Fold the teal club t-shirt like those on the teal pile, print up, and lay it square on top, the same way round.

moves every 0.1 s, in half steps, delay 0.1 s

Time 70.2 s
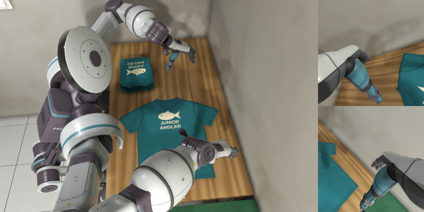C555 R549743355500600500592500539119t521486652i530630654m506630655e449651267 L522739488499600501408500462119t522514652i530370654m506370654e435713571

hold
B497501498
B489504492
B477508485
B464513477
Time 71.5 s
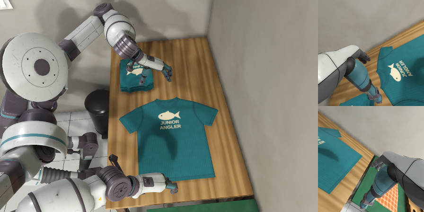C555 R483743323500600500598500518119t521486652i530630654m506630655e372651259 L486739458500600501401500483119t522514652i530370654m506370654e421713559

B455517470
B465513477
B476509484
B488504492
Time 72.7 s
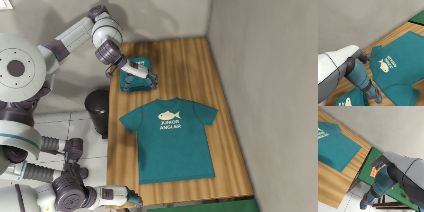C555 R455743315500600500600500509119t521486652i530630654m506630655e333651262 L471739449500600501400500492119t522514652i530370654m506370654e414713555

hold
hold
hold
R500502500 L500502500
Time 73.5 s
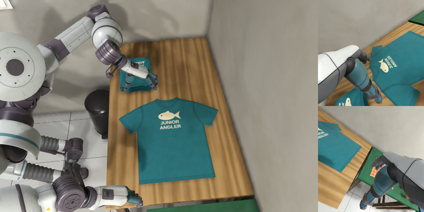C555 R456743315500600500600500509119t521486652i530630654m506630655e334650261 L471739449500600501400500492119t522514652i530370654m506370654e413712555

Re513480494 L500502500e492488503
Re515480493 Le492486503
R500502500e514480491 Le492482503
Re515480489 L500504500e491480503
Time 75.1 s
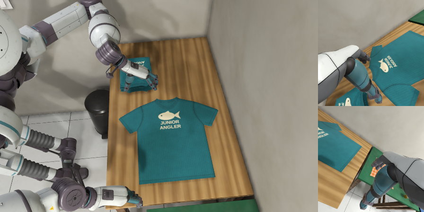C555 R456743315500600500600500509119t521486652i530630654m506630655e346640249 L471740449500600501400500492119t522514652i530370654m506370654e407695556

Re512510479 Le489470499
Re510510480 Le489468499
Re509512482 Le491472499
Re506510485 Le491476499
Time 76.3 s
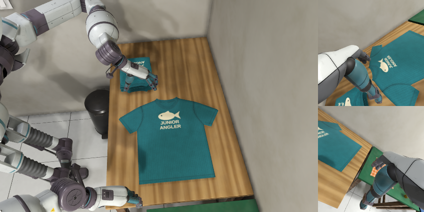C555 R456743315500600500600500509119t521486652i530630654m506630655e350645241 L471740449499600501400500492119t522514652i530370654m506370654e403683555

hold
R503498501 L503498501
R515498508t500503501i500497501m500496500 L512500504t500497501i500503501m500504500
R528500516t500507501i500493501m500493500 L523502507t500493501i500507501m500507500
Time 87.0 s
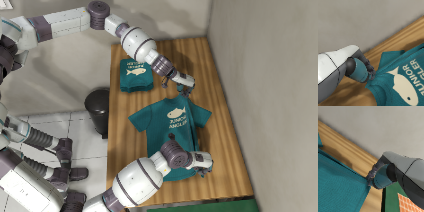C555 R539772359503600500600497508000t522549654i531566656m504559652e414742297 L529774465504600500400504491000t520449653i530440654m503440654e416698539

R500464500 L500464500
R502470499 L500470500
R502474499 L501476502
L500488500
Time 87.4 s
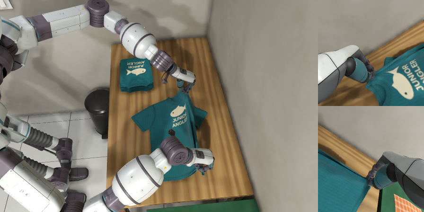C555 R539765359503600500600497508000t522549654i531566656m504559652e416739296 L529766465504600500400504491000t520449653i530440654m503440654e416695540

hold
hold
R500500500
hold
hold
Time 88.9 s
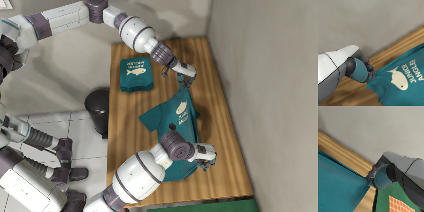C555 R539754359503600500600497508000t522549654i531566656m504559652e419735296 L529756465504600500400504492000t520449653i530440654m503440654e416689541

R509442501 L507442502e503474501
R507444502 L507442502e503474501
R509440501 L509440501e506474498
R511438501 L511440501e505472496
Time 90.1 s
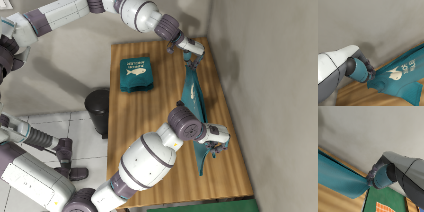C555 R546716360503600500600497508000t522549654i531566656m504559652e434716302 L536718465503600500400503492000t520449653i530440654m503440654e420672538

R524450503 L524452503
R526452502 L526452502
R526456502 L526454502e515474480
R524458503 L524458503e511474484
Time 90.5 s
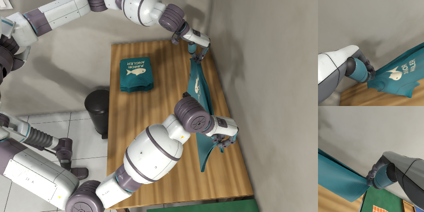C555 R550707360503600500600497508000t522549654i531566656m504559652e438711306 L541709466503600500400503492000t520449653i530440654m503440654e423669535

R522462501 L522462503
R520466502e515470512 L520466502
R520472502e511472509 L518470503
R515478501 L515476501
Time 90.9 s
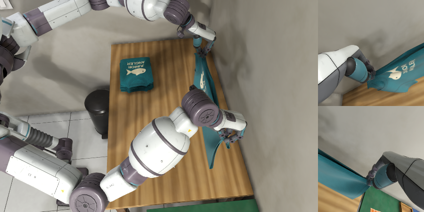C555 R556699361503600500600497508000t522549654i531566656m504559652e443703310 L546700466503600500400503492000t520449653i530440654m503440654e426664531

R509488501 L509488501
hold
hold
L500500500
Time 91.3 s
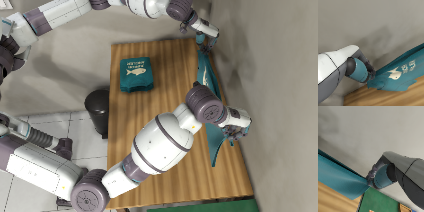C555 R557696361503600500600497508000t522549654i531566656m504559652e444702311 L548698466503600500400503492000t520449653i530440654m503440654e426663530

hold
hold
hold
hold
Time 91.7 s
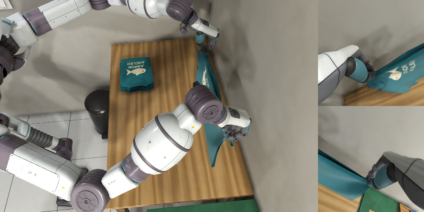C555 R557696361503600500600497508000t522549654i531566656m504559652e444702311 L548698466503600500400503492000t520449653i530440654m503440654e426663530

hold
hold
hold
hold
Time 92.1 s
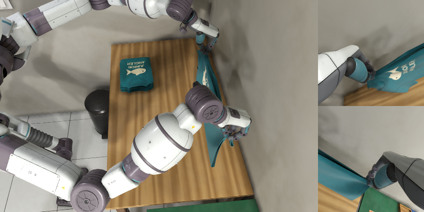C555 R557696361503600500600497508000t522549654i531566656m504559652e444702311 L548698466503600500400503492000t520449653i530440654m503440654e426663530

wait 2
R495512497 L494512500
R487524498501500497500 L487524498501500497500
R480532498 L480532498
R476530497501500497500 L476530497501500496500
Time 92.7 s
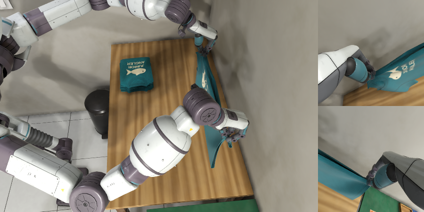C555 R556700361504600500600496508000t522549654i531566656m504559652e442704310 L546701466504600501400504492000t520449653i530440654m503440654e425665531

R467526496501500496500 L468528498
R458526495501500496500 L459528497501500496500e477512531
R450522496501500496500 L450522496500500494500e470508537
R444520496500500494500 L442518496500500494500e465508541
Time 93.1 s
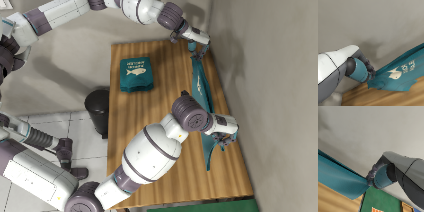C555 R549705360508600501599492508000t522550654i531566656m504559652e437711304 L539707466508600501401508491000t520449653i530440654m503440654e422668536

R437522494500500494500 L435522496500500494500e463512542
R435520494500500494500 L435522494500500494500
R435524494503500495500m503491495 L435528494500500494500
R439530493502500493500 L439530493501500496500
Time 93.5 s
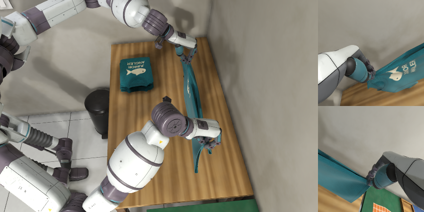C555 R536710359513599501599487508000t522550654i531566656m504559652e429718295 L526711465513599501401513491000t520449653i530440654m503440654e414670545

R441534492500500494500 L441532494501500496500
R443536494500500494500m502490495 L443536494500500494500e471514527
R446536495501500496500 L444538497502500493500
R446538497501500496500 L446540497502500493500
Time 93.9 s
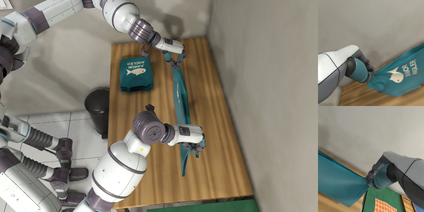C555 R524717358519598501598481508000t523550654i531566656m504560653e418726286 L514718463519598501402519491000t520449653i530440654m503440654e408674551

R450540496500500494500 L450542496501500496500
R452542495500500494500 L452542495501500496500
R456538494501500496500e451514466 L456538496501500496500
R461538496501500496500e456512468 L461538496501500496500
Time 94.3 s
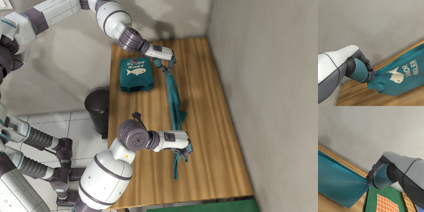C555 R514725357523597502597477508000t523550654i531566656m504559653e407731280 L504726463523597502403523491000t520449653i530440654m503440654e402679556

R465534497501500496500 L466534499501500496500e483514512
R468534498501500496500 L468536498501500496500e483514512
R475526496 L474526498501502496500
R480526498499500498500 L478524499
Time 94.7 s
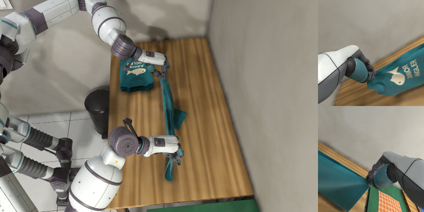C555 R507732357527596502596473508000t523550654i531566656m504559653e399734274 L497733462527596502404527492000t520449653i530440654m503440654e398683558

R487516500 L489514499
hold
L500500500500500500500
L500500500
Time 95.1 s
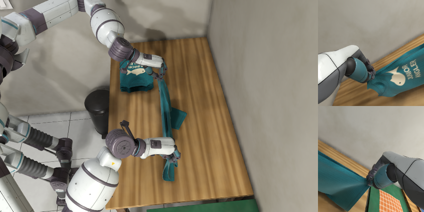C555 R505734356527596502596473508000t523550654i531566656m504559653e395735272 L495736462527596502404527492000t520449653i530440654m503440654e397684559

hold
hold
L500500500
Rt504541480
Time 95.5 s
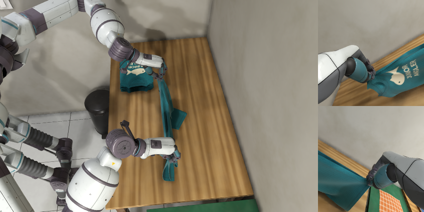C555 R505734357527596502596473508000t523550654i531566656m504559653e395735272 L495736462527596502404527492000t520449653i530440654m503440654e397684559

hold
hold
hold
hold
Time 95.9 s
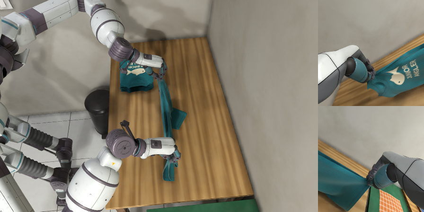C555 R505734357527596502596473508000t523550654i531566656m504559653e395735272 L495736462527596502404527492000t520449653i530440654m503440654e397684559

hold
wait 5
R493508498501500497500 L492508501499500498500
R484516497 L483516499501500496500
R475524496501500496500i497469485 L476524497
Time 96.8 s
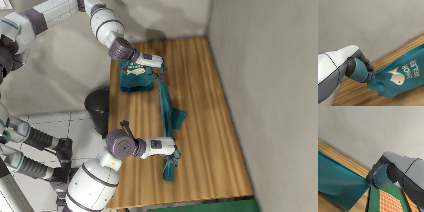C555 R504735356528596502596472508000t523550654i531566656m504560653e394735272 L495736462527596502404528492000t520449653i530440654m503440654e396685559

R472524497 L472526497501498496500
R467530496501500496500 L468532498501500496500
R465534497500500494500 L466536499501500496500e485516507
R461538496500500494500 L463538497500500494500e485516507
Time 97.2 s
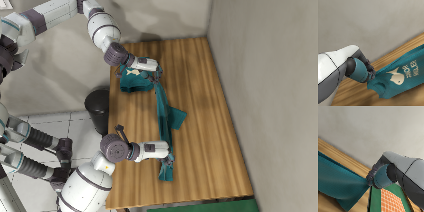C555 R499740356530595503595470508000t523550654i531566656m504559653e387737269 L489742461531595503405531492000t520449653i530440654m503440654e394689561

R459540497500500494500 L459540497500500494500
R458542495500500494500 L454544496502500493500
R454544496500500494500 L454544496502500493500
R452548495500500494500 L454548494500500494500
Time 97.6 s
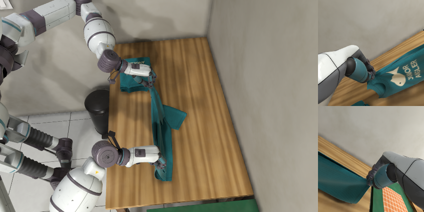C555 R491748355535594503593465508000t523550654i531566656m504560653e377739265 L481750461535594503407535492000t520449653i530440654m503440654e390693562

R452548495500500494500 L453548497500500494500e482528502
R452548495500500494500 L451550497502500493500e482526504
R450548496500500494500 L453548497502500493500
R450550496500500494500 L452550495500500494500
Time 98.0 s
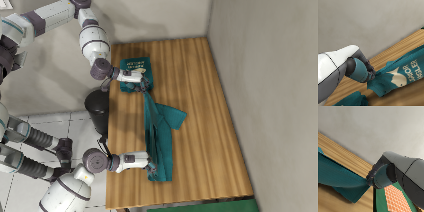C555 R480759354540592503591460507000t523550654i531566656m504560653e361740260 L470761460540592503409540492000t520449653i530440654m503440654e385701564

R452548495499500492500e441500486 L452548495500500494500
R452548495499500492500 L452548495502500493500
R453546497500500494500 L454546496502500493500
R454544496501500496500 L454544496500500494500e484528497
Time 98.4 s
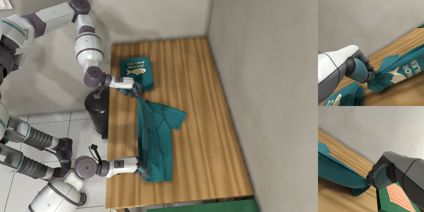C555 R471768353544590503589456507000t522550654i531566656m504560653e352741258 L462769459544590504411544493000t520449653i530440654m503440654e382707564

R456542496501500496500 L457542497501500496500e487524498
R461542496501500496500 L461542496501500496500e488526496
R463542497501500496500 L463542497501500496500e487528494
R467536496499500496500 L465536497
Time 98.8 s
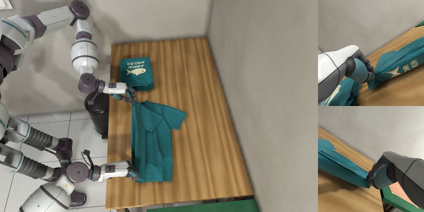C555 R463776353547588504588452507000t522550654i531566656m504560653e340742258 L453778458548588504412548493000t520449653i530440654m503440654e379712563

R467534496 L468534498501500497500
R472528497499500498500 L474530498
R478524499 L480524498
R489514499 L489514499
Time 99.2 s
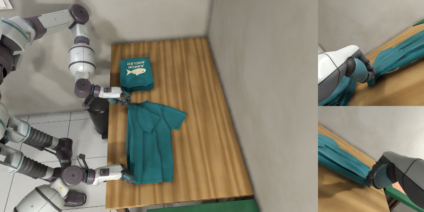C555 R456783352549587504587451507000t522550654i531566656m504560653e331743259 L447785458550587504414550493000t520449653i530440654m503440654e376717562

R496506499 L496506499
hold
hold
hold
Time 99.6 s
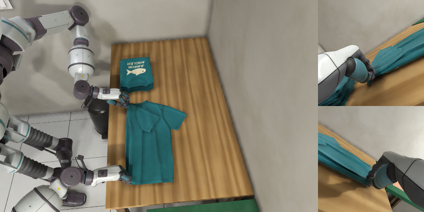C555 R455785352549587504587450507000t522550654i531566656m504560653e329743260 L445787458550587504414550493000t520449653i530440654m503440654e375719562

hold
L498498501
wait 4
R497502499t503536483i497474488m502493496 L496502501t506466484i498520490m503509495
R493504498t501514493i499492495m501507499 L492504501t503488494i499502498m502496498
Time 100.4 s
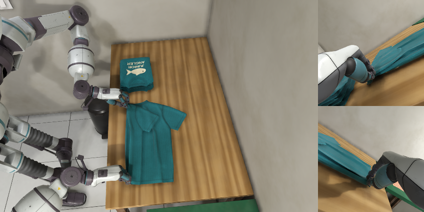C555 R455785352549587504587450507000t522550654i531566656m504560653e329743260 L445786458550587504414550493000t520449653i530440654m503440654e375719562

R489504499t499488499i499514500m501517501 L489504499t502512499i501481501m501483500
R489502499t499478500i499520500m501519501 L491502499t501521501i500478501m501480501
R491502499t499475501i498523499m502520501 L491502499t501525501i500479500m502481500
R494502500t500487500i499511499m501513500 Lt500514501i499487500m501488501e504498499
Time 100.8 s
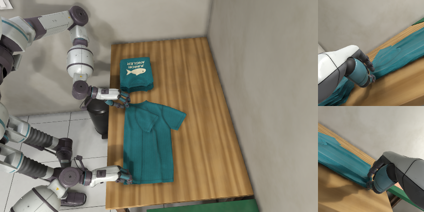C555 R453785352550587504586450507022t522536653i530581656m505578654e328743259 L443787458550587504414550493021t522462653i531421655m505422654e374719562

R496500499t500497500m500507500 L496500499t500505500i499495500m501494500
R496498499i500499500 L496498499
R494496500 L492496501
R492492501 L491492499
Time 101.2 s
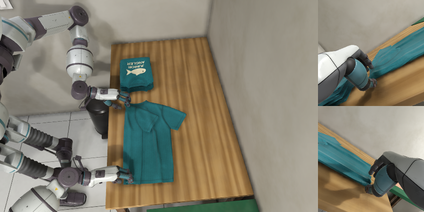C555 R452785352549587504587450507038t522529653i529587654m506587654e327742259 L442787457550587504414550493038t521471653i529413655m506413654e375719562

R489488499499500503500e506482487 L489488499499500503500
R489484497500500506500 L489484497498500507500
R491474499499500511500 L489476499499500511500
R494468500499500515500 L493468498501500515500
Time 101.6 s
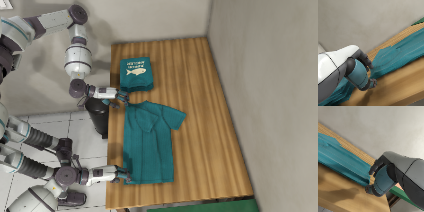C555 R449783352547588504588453507038t522529653i529587654m506587654e328739257 L440784457547588504412547492038t521471653i529413655m506413654e374718563

R498460501499500517500 L498460501499500517500
R504458499498500520500 L503458501497500518500e513464506
R509456501497500518500 L506468500499500515500
R513462500499500515500 L506482498
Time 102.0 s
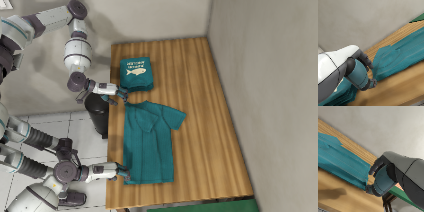C555 R449775352536593503593464508038t522529653i529587654m506587654e336733252 L439777457537593503407537492038t521471653i529413655m506413654e375712565

R509476501
hold
hold
hold
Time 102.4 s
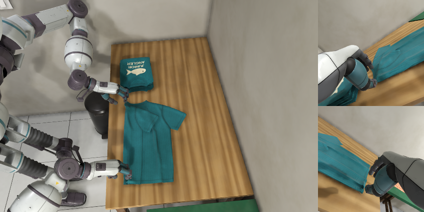C555 R450771352531595503595469508038t522529653i529587654m506587654e343730251 L439775457535594503407535492038t521471653i529413655m506413654e376710565

R508500504499502504500 L511500501499500503500t500501500i500499500m500499500
R518500511500502506500 L523500501498500507500t500504500i500495500m500495500
R529500518499500509500 L536500501499500511500t500507500i500492500m500492500
R534504520499500511500e548530524 L540500499500500513500
